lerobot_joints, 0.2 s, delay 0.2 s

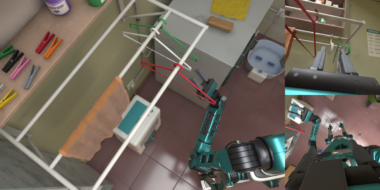R joints 160 -3 -107 54 -20 115 -117, 281 39 1434, 0 0 -100, 0 -100 0, 94. L joints 2 21 -27 113 67 73 88, 426 277 1129, 50 50 71, 71 -70 0, 36. Torso joints 250. Camera 24 530 2088, 35 -1 -94, -19 -98 -7
{"right_j1.pos": 160.2, "right_j2.pos": -3.4, "right_j3.pos": -107.3, "right_j4.pos": 54.1, "right_j5.pos": -19.8, "right_j6.pos": 115.0, "right_j7.pos": -116.9, "right_grip.pos": 100, "left_j1.pos": 1.7, "left_j2.pos": 21.3, "left_j3.pos": -27.4, "left_j4.pos": 112.8, "left_j5.pos": 66.8, "left_j6.pos": 72.5, "left_j7.pos": 88.2, "left_grip.pos": 38, "t1.pos": 250.4}

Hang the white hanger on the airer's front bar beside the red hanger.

{"right_j1.pos": 160.2, "right_j2.pos": -3.4, "right_j3.pos": -107.3, "right_j4.pos": 54.1, "right_j5.pos": -19.8, "right_j6.pos": 115.0, "right_j7.pos": -116.9, "right_grip.pos": 100, "left_j1.pos": 4.5, "left_j2.pos": 22.3, "left_j3.pos": -24.5, "left_j4.pos": 112.5, "left_j5.pos": 70.5, "left_j6.pos": 69.3, "left_j7.pos": 87.7, "left_grip.pos": 38, "t1.pos": 250.4}
